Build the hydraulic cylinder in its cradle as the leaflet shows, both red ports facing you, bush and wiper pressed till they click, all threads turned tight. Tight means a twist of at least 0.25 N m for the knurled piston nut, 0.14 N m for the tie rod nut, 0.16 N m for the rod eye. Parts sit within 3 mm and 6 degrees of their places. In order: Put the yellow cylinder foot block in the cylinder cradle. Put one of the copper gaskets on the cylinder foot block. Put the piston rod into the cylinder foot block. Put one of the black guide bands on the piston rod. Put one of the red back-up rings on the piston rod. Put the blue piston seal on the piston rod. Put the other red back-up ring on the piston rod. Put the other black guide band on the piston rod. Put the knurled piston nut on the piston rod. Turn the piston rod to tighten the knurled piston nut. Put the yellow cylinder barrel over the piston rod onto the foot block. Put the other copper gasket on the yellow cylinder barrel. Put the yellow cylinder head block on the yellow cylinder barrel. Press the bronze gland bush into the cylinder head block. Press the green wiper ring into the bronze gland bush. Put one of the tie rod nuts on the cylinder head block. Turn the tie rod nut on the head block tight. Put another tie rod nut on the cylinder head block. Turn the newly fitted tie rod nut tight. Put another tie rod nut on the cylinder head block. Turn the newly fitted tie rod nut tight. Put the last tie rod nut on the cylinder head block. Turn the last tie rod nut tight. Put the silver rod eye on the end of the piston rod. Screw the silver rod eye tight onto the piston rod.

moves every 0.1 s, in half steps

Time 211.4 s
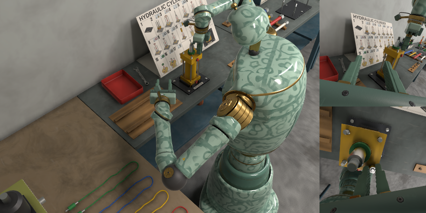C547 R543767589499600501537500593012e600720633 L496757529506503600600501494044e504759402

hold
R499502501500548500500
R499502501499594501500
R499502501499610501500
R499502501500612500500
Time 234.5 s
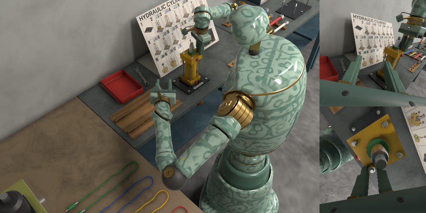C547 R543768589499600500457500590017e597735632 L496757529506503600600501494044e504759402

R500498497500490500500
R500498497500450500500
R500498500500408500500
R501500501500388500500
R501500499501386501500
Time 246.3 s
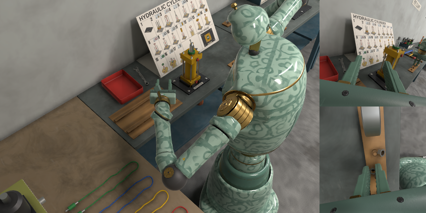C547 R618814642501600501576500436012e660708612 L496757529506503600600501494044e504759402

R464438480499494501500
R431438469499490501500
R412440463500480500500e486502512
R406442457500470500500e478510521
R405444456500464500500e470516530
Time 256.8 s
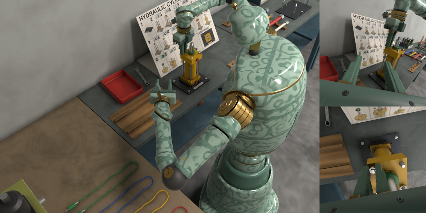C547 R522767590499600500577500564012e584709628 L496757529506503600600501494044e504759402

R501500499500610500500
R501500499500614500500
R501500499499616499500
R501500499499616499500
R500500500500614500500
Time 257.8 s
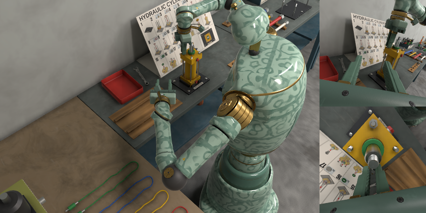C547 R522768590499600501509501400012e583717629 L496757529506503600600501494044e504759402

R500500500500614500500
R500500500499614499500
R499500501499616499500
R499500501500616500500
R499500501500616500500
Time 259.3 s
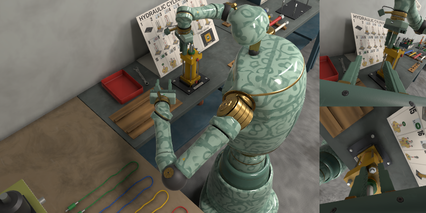C547 R522768590499600501459499591022e581733628 L496757529506503600600501494044e504759402

R501500501500490500500
R501498499500450500500
R501498499500408500500
R500498500500388500500
R500498500501386501500
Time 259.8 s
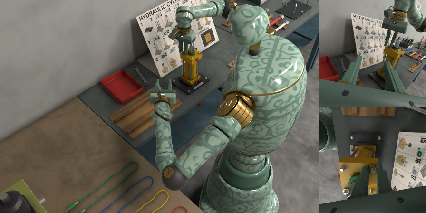C547 R522768590499600500410499544017e581729629 L496757529506503600600501494044e504759402

R501500499501386501500
R501500499500384500500
R500498500500384500500
R500498500501384501500
R500498500501384501500
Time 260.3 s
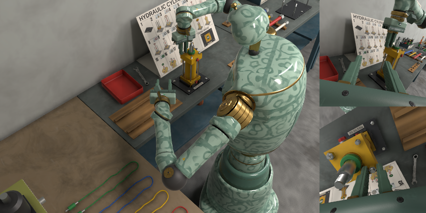C547 R522768590499600501420500440017e582723629 L496757529506503600600501494044e504759402

R501498499500386500500
R503498500500386500500
R501500501501386501500
R500500500501384501500
R501498499500384500500
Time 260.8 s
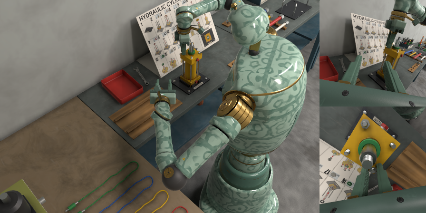C547 R522768590499600501516501401017e583717629 L496757529506503600600501494044e504759402

R500498500500384500500
R500498500500386500500
R501498499500386500500
R501500499500384500500
R501500499500384500500
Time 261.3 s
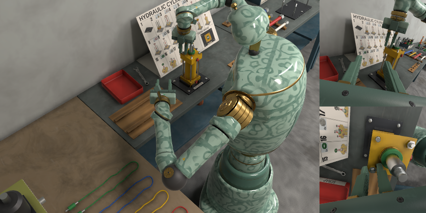C547 R522768590500600501595501468017e584713629 L496757529506503600600501494044e504759402

R500498500500386500500
R500498500500386500500
R500498500501384501500
R501500499500384500500
R501500499500392500500
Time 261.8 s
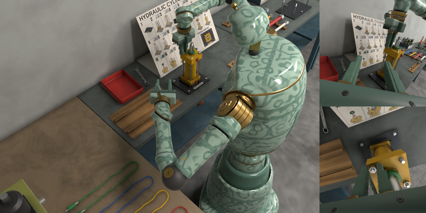C547 R522768590499600501573500569017e584709628 L496757529506503600600501494044e504759402

R500498500500434500500
R501498499500476500500
hold
R500500500
hold
hold
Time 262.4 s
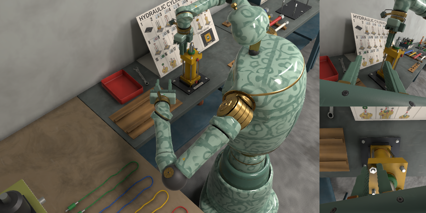C547 R522768590499600500557500582017e584708628 L496757529506503600600501494044e504759402

R501498499500502500483
hold
hold
hold
R501500499500508500500
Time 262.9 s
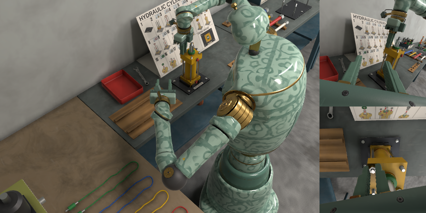C547 R522768590499600500559500581012e584708628 L496757529506503600600501494044e504759402

R500500500500548500500
R500500500500590500500
R500500500500610500500
R500500500500616500500
R500500500499616501500
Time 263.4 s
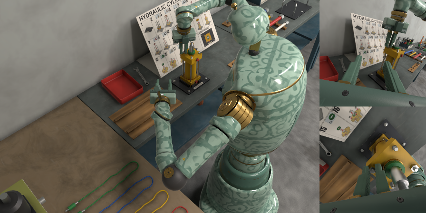C547 R522768590499600501600501505012e584711628 L496757529506503600600501494044e504759402

R500500500499614501500
R500500500499614499500
R500500500499616499500
R500500500500616500500
R500500500500616500500
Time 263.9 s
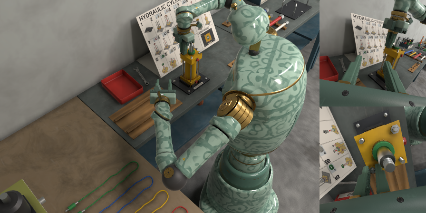C547 R522768590500600500551501414012e583715629 L496757529506503600600501494044e504759402

R500500500500616500500
R500500500500616500500
R500500500500614500500
R500500500500614500500
R500500500500616500500
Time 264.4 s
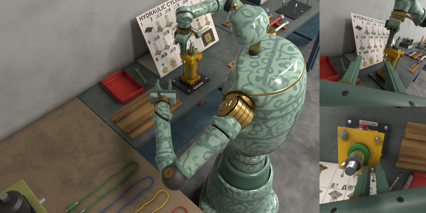C547 R522768590499600501447500415012e583720629 L496757529506503600600501494044e504759402

R500500500500616500500
R500500500499614501500
R501500501499616501500
R501500501500616500500
R501500501499616499500
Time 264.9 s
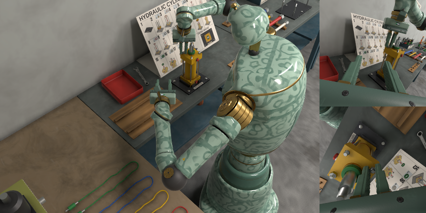C547 R522768590499600501400499508012e582726629 L496757529506503600600501494044e504759402

R501500501499614499500
R501500501499614499500
R501500501500616500500
R501500501500608500500
R501500501500566500500
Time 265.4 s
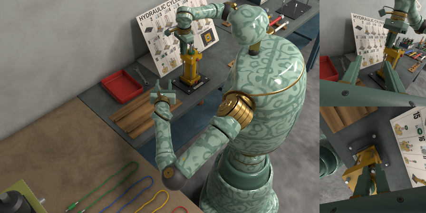C547 R522768590499600501454499589012e581732628 L496757529506503600600501494044e504759402

R501500501500524500510
R501500501500504500505
hold
hold
R501498499500490500500
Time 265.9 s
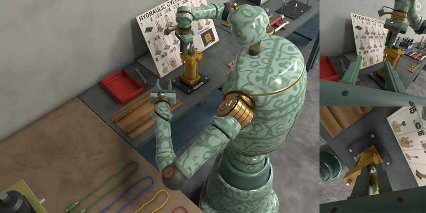C547 R522768590499600501458499591017e581733628 L496757529506503600600501494044e504759402

R500498500500450500500
R500498500500408500500
R501498499500390500500
R501500499500386500500
R500500500501384501500
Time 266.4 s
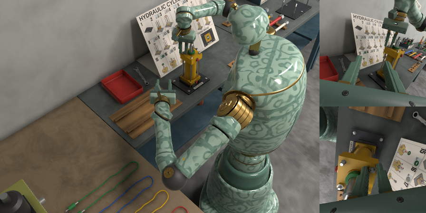C547 R522768590499600500403499524017e582728629 L496757529506503600600501494044e504759402

R500498500501384501500
R501498499500384500500
R501498499500386500500
R500498500501386501500
R500500500501384501500
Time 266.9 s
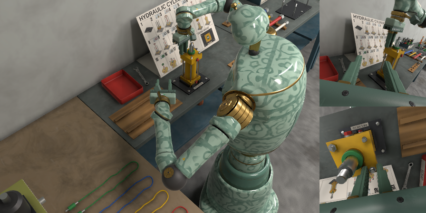C547 R522768590499600501434500425017e583722629 L496757529506503600600501494044e504759402

R503500500500384500500
R501498501500386500500
R500498500500386500500
R501498499500384500500
R501498499501384501500
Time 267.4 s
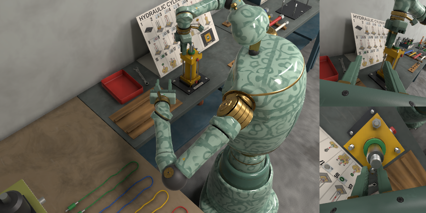C547 R522768590500600501537501407017e583716629 L496757529506503600600501494044e504759402

R500500500500386503500
R500500500500386500500
R500498500500384500500
R501498499500384500500
R501498499501384501500
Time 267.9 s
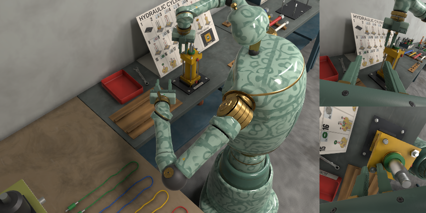C547 R522768590499600500599501489017e584712629 L496757529506503600600501494044e504759402

R501500499500384500500
R500500500500386500500
R500498500500386500500
R500498500501392501500
R501498499501432501500
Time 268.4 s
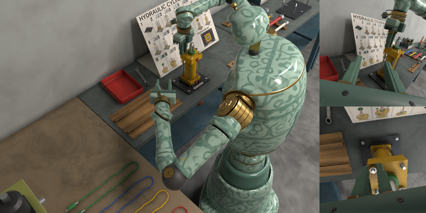C547 R522768590499600500561500579017e584709628 L496757529506503600600501494044e504759402

R501500499
hold
hold
hold
R501498499500500500483
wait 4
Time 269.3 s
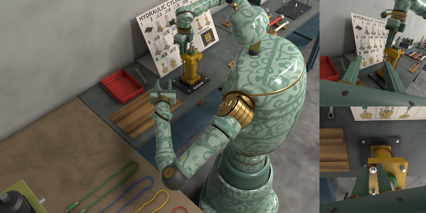C547 R522768590499600500558500582017e584708628 L496757529506503600600501494044e504759402

hold
R500500500
hold
R500500500500526500500
R500500500500572500500
R500500500499604499500
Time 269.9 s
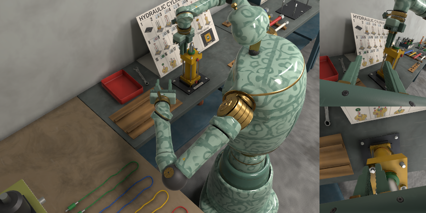C547 R522768590499600501576500565012e584709628 L496757529506503600600501494044e504759402

R500500500499614499500
R500500500500616500500
R500500500500616500500
R500500500500614500500
R500500500499616501500
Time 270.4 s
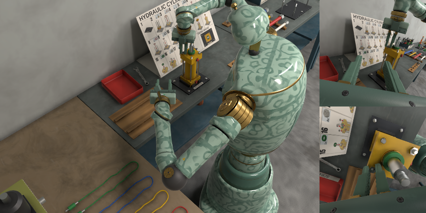C547 R522768590500600501593501463012e584713629 L496757529506503600600501494044e504759402

R500500500499616501500
R500500500500616500500
R500500500500616500500
R500500500500614500500
R500500500499614499500
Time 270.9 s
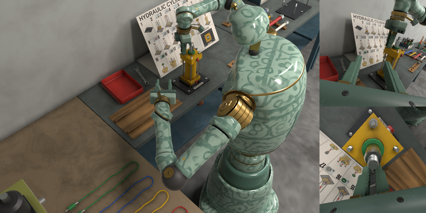C547 R522768590499600501510501400012e583718629 L496757529506503600600501494044e504759402

R500500500497616500500
R500500500499616501500
R500500500500616500500
R501500501500614500500
R501500501500614500500
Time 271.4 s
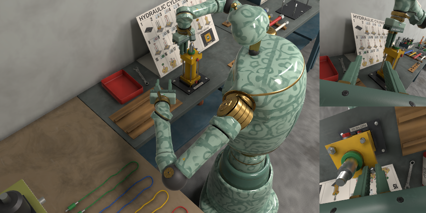C547 R522768590499600501416500445012e583723629 L496757529506503600600501494044e504759402

R501500501499616499500
R501500501499616499500
R501500501500616500500
R501500501500616500500
R501500501500614500500
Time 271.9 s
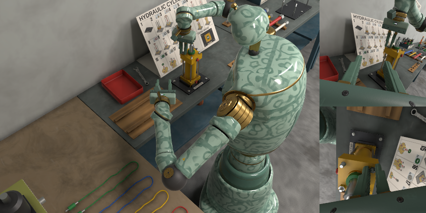C547 R522768590499600501413499550012e582729629 L496757529506503600600501494044e504759402

R501500501500614500500
R501500501500590500500
R501500501500544500500
R501500501500510500510
R501500501500500500505
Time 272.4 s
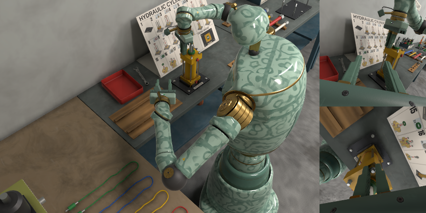C547 R522768590499600501459499591017e581733628 L496757529506503600600501494044e504759402

hold
hold
R501498499500472500500
R500498500500426500500
R500498500500396500500
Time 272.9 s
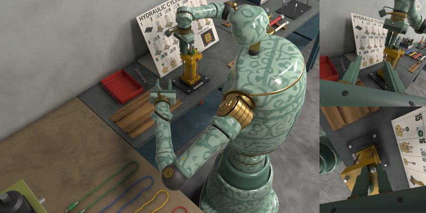C547 R522768590499600501437499577017e581731628 L496757529506503600600501494044e504759402

R501500499500386500500
R501500499501384501500
R501498499501384501500
R501498499500386500500
R500498500500386500500
